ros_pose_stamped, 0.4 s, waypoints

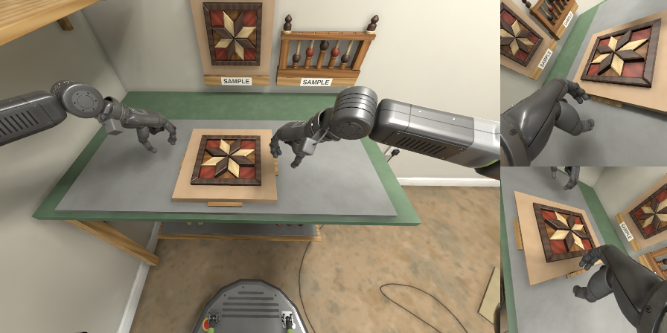R 456 -92 118, 0 0 -100, 71 70 0, 42, tips 14 18 125, 24 75 125, 7 75 125, -10 40 66, -22 39 59. L 519 277 104, 0 0 -100, -71 70 0, 42, tips 15 -18 125, 24 -75 125, 7 -76 126, -10 -40 66, -21 -39 60. Base. Head 1 47. Camera 108 2 517, 62 1 -78, 1 -100 0
right_pose: {position: {x: 0.4565, y: -0.0923, z: 0.1176}, orientation: {x: -0.386, y: -0.922, z: -0.001, w: 0.000}}
right_gripper: {position: 0.0419}
right_thumb: {thumb_x: 0.0145, thumb_y: 0.0182, thumb_z: 0.1246}
right_index: {index_x: 0.0239, index_y: 0.0751, index_z: 0.1252}
right_middle: {middle_x: 0.0067, middle_y: 0.0752, middle_z: 0.1252}
right_ring: {ring_x: -0.0099, ring_y: 0.0400, ring_z: 0.0658}
right_little: {little_x: -0.0217, little_y: 0.0390, little_z: 0.0592}
left_pose: {position: {x: 0.5192, y: 0.2774, z: 0.1041}, orientation: {x: 0.387, y: -0.922, z: 0.001, w: 0.000}}
left_gripper: {position: 0.0419}
left_thumb: {thumb_x: 0.0147, thumb_y: -0.0185, thumb_z: 0.1245}
left_index: {index_x: 0.0240, index_y: -0.0753, index_z: 0.1254}
left_middle: {middle_x: 0.0067, middle_y: -0.0756, middle_z: 0.1256}
left_ring: {ring_x: -0.0098, ring_y: -0.0403, ring_z: 0.0659}
left_little: {little_x: -0.0212, little_y: -0.0388, little_z: 0.0596}
base: {forward: 0.0000, left: 0.0000, turn_left: 0.000}
head: {pan: 0.013, tilt: 0.824}

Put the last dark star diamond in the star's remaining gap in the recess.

finished: true
